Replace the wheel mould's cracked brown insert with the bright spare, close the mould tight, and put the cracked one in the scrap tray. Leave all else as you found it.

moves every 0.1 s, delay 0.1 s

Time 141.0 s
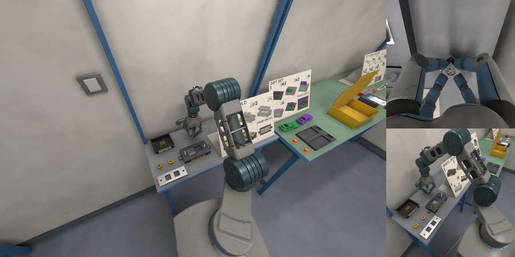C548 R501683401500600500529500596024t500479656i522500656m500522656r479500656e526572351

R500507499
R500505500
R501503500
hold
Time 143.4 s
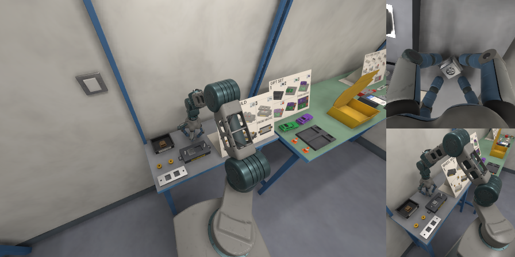C548 R501685401500600500496500600052t500464658i535500657m500535657r465500658e526574352

R500500500500462500500
R500500501500471500500
R500500501500482500500
R500500500500491500500
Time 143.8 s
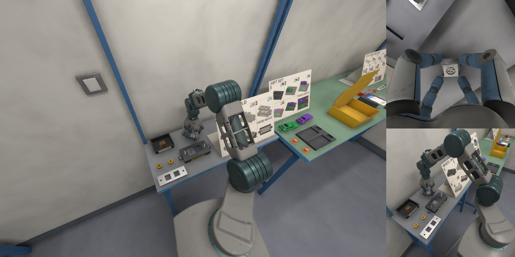C548 R501685402500600500455500589052t500464658i535500657m500535657r465500658e527575352

hold
hold
hold
hold
Rt500512500i489500500m500488500r512500500
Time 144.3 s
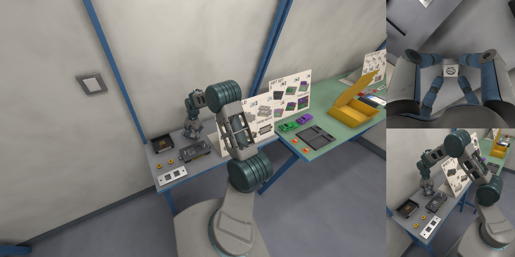C548 R501685401500600500452500588052t500464658i535500657m500535657r465500658e527575352

hold
Rt500513500i488500500m500488500r513500500
Rt500502498i497500498m500497498r503500498
Rt500506496i490500495m500490495r509500495
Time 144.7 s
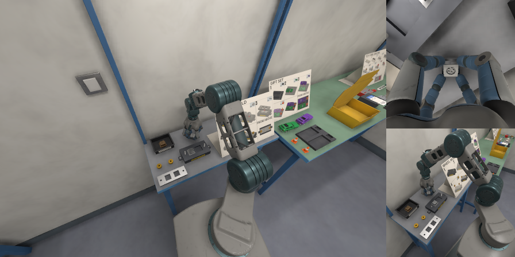C548 R501685401500600500452500588038t500472659i529500659m500529659r472500659e527574352

Rt500511493i483500491m500483491r516500491
R500498500t500508496i487500494m500487494r512500494
R500492500i488500495m500488495r511500495
R500483500
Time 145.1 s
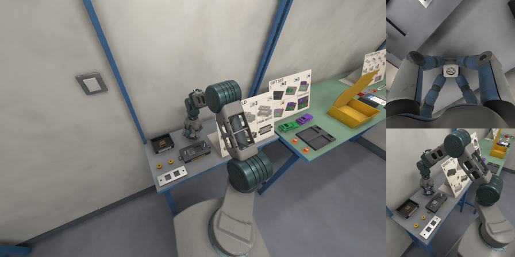C548 R501684401500600500452500588037t500472657i529500657m500528657r472500657e527574351

R500473500
R500467499500503500500t500508497i487500495r512500495
R501468497500507500500t500510496i485500493m500485493r514500494
R502476492500518500500t500511496i483500493m500484493r516500494
